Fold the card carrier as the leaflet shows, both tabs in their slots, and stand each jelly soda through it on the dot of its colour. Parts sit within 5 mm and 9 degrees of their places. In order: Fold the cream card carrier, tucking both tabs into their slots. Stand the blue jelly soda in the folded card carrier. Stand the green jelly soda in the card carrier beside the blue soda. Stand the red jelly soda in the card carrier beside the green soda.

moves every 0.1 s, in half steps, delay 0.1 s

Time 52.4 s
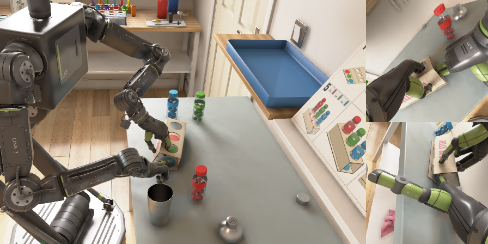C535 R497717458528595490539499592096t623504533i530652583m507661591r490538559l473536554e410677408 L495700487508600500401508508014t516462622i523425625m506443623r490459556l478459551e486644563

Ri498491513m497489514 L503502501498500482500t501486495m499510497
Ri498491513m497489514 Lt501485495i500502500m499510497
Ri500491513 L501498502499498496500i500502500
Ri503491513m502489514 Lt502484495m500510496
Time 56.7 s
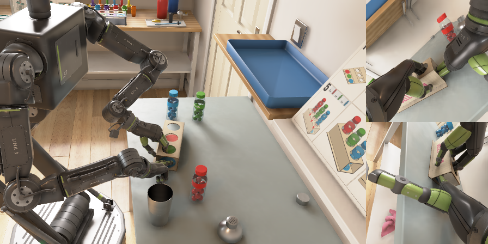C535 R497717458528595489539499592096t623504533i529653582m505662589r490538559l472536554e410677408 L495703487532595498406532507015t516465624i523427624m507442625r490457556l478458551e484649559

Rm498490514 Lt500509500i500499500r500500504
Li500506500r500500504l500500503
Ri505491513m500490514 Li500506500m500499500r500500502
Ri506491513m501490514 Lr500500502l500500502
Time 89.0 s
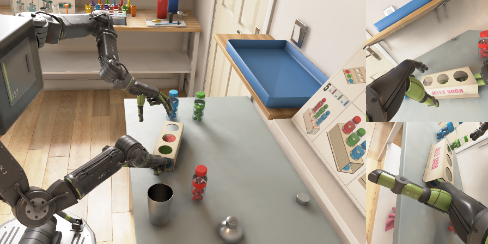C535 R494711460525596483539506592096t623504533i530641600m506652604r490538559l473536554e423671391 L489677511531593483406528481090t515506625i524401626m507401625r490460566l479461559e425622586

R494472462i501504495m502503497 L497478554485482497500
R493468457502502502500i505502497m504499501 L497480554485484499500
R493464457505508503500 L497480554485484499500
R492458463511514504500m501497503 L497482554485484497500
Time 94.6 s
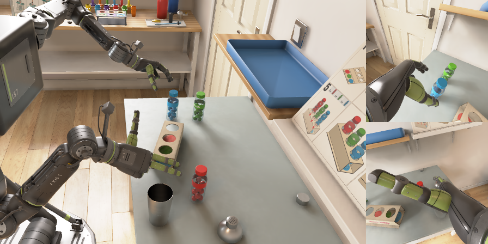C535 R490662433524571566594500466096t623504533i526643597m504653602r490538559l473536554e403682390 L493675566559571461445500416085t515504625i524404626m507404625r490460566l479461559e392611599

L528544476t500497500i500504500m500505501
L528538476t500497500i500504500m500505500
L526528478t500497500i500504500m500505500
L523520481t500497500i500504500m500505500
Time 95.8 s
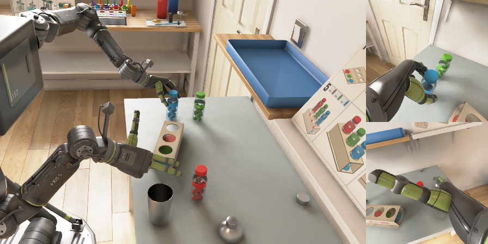C535 R490662433524571566594500466096t623504533i526643597m504653602r490538559l473536554e403682390 L504688558559571462446500416058t515494625i523419626m507422626r490460566l479461559e407620595

Li500505500m500499500
Lt500497500i500505500
Lt500496500i500501500
Li500499500
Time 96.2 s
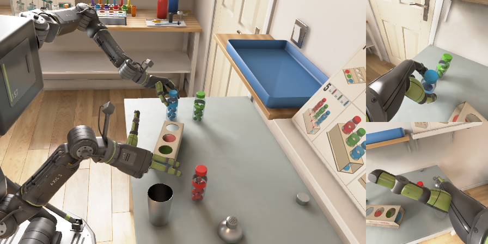C535 R490663433524571566594500466096t623504533i526643597m504653602r490538559l473536554e403682390 L504688558559571462446500416053t515491625i524425626m507420625r490460566l479461559e408620595

Lt500496500
Lt500495500
Lt500495500
Lt500495500
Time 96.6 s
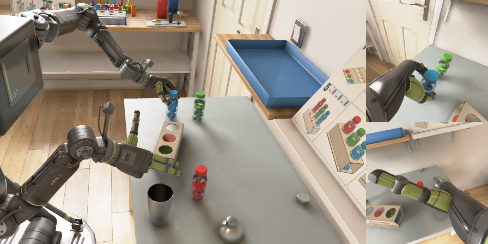C535 R490662433524571566594500466096t623504533i526643597m504653602r490538559l473536554e403682390 L504688558559571462446500416049t515486625i524423626m507420626r490460566l479461559e407620595

Lt500495500
Lt500494500
Lt500497499i500503499m500502499
Lt500490498i499507499m500506499r500499498l500500499
Lt501483496i499511498m499509498r500500497l500500497
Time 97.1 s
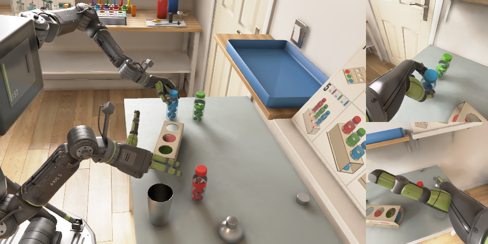C535 R490662433524571566594500466096t623504533i526643597m504653602r490538559l473536554e403682390 L504688558559571462445500416044t515481625i524423626m507420625r490460566l479461559e408620595

Lt502480495i499511498m499509498
Lt502480495i499512498m500509498r500500497l501500497
Lm500509498r500500497
Ll501499498
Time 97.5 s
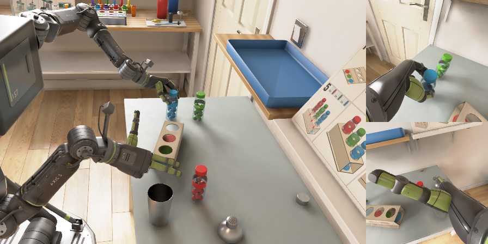C535 R490662433524571566594500466096t623504533i526643597m504653602r490538559l473536554e403682390 L504688558559571462445500416040t515479624i524425625m506423625r490460562l479461556e408620595

Lr500500497l500499498
L500494498
L500490498r500499497l500500498
L499480496
L498462492500502500500l500499498
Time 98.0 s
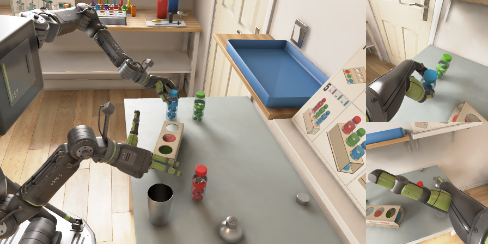C535 R490663433524571566594500466096t623504533i526643597m504653602r490538559l473536554e403682390 L504687558559571462445500416040t515479624i524425625m506423625r490459558l479460553e408620595

L498444482500506500500r499499498
L499430467500514500500
L502426451500520500500
L502428430500524500500r500498499
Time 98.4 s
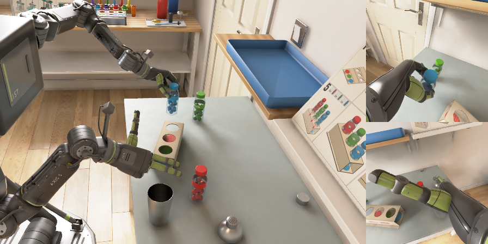C535 R490662433524571566594500466096t623504533i526643597m504653602r490538559l473536554e403682390 L504676553556571457440500420040t515479624i524425625m506423625r490459556l478459551e405617596

L501438418500526500500
L499446408500526498500e529490492
L498456402500524498500e538494488
L495466399500524500500
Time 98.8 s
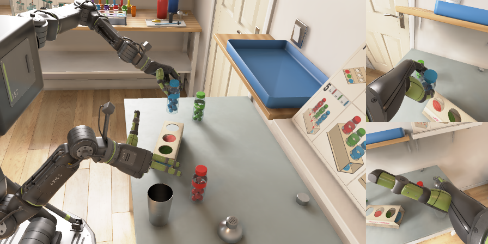C535 R490662433524571566594500466096t623504533i526643597m504653602r490538559l473536554e403682390 L504663534548571448426500433040t515479624i524425625m506423625r490457556l478459551e408615595

L492480395500524500500
L492490393500522500500
L492498393500520500500
L492506395500518500500e565516460
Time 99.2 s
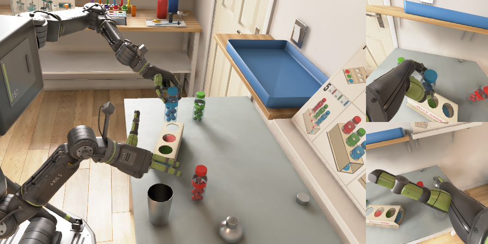C535 R490663433524571566594500466096t623504533i526643597m504653602r490538559l473536554e403682390 L503660511538571440416500446040t515479624i524425625m506423625r490457556l478459551e420617590

L491514400500518500500e562516456
L491522412500516498500e554520456
L491524428500512498500e543518462
R498498498 L492526451500508500500e529520471
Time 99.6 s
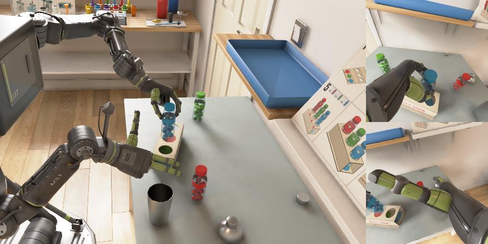C535 R490663433524571566594500466096t623504533i526643597m504653602r490538559l473536554e403682390 L501665491530571436409500458040t515479624i524425625m506423625r490457556l478459551e433621581

L494520471500506500500
L497516486
L499508496
hold
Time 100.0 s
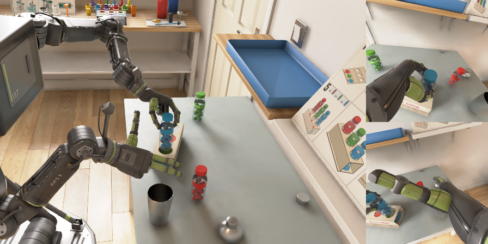C535 R490662433524571566594500466096t623504533i526643597m504653602r490538559l473536554e403682390 L501669485528571435408500461040t515479624i524425625m506423625r490457556l478459551e437624577

hold
hold
L498498500
L498500500
L498504500
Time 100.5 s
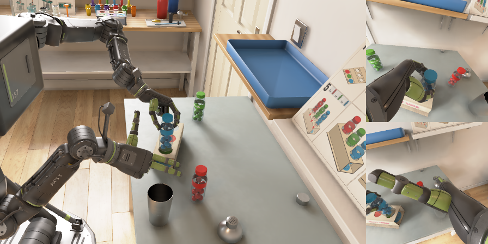C535 R490663433524571566594500466096t623504533i526643597m504653602r490538559l473536554e403682390 L501670485528571435408500461040t515479624i524425625m506423625r490457556l478459551e437625577

L498506500
L498508500
L498508498
L498506498
